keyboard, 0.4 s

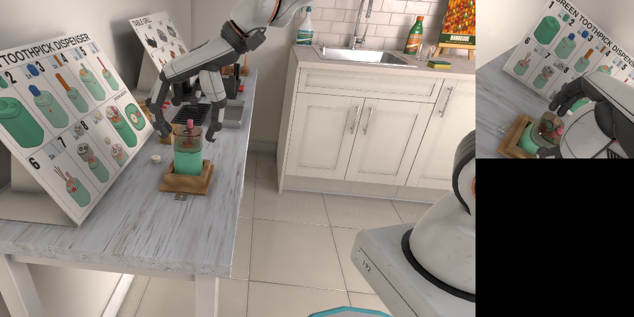R -87 270 603, -4 100 0, -99 -4 9, 72, tips 21 19 177, 34 113 178, 9 113 178, -14 58 89, -31 56 81. Camera 1208, 3 48 88, 100 -6 0

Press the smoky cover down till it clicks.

> r20 x1 thumb 0 1 0 ring 0 0 3 little 0 0 1
